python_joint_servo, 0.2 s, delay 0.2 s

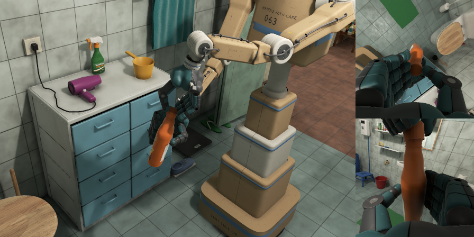R joints 26 -1 39 -33 31 106, 733 -72 944, 91 41 0, 40 -89 23, 54, tips 0 -46 180, 43 34 183, 14 34 183, -14 34 183, -43 34 183. L joints 67 -6 43 11 -90 168, 715 -34 1090, 20 -17 -97, 79 -56 26, 30, tips 0 34 180, 43 -21 183, 14 -21 183, -14 -21 183, -43 -21 183. Torso joints 682. Camera 1528 739 1792, -61 -57 -55, -71 70 6
right.servo_j([0.462, -0.024, 0.675, -0.569, 0.544, 1.849])
right.gripper.move(0.054)
right.move_thumb(0.000, -0.046, 0.180)
right.move_index(0.043, 0.034, 0.183)
right.move_middle(0.014, 0.034, 0.183)
right.move_ring(-0.014, 0.034, 0.183)
right.move_little(-0.043, 0.034, 0.183)
left.servo_j([1.165, -0.103, 0.744, 0.199, -1.566, 2.930])
left.gripper.move(0.030)
left.move_thumb(0.000, 0.034, 0.180)
left.move_index(0.043, -0.021, 0.183)
left.move_middle(0.014, -0.021, 0.183)
left.move_ring(-0.014, -0.021, 0.183)
left.move_little(-0.043, -0.021, 0.183)
torso.move(0.682)

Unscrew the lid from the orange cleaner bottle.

right.servo_j([0.460, -0.025, 0.682, -0.572, 0.543, 1.850])
right.gripper.move(0.039)
right.move_thumb(0.000, -0.026, 0.176)
right.move_index(0.043, 0.023, 0.180)
right.move_middle(0.014, 0.025, 0.181)
right.move_ring(-0.014, 0.025, 0.181)
right.move_little(-0.043, 0.025, 0.181)
left.servo_j([1.149, -0.104, 0.779, 0.195, -1.585, 2.930])
left.gripper.move(0.015)
left.move_thumb(0.000, 0.022, 0.177)
left.move_index(0.043, -0.016, 0.181)
left.move_middle(0.014, -0.015, 0.181)
left.move_ring(-0.014, -0.015, 0.181)
left.move_little(-0.043, -0.016, 0.181)
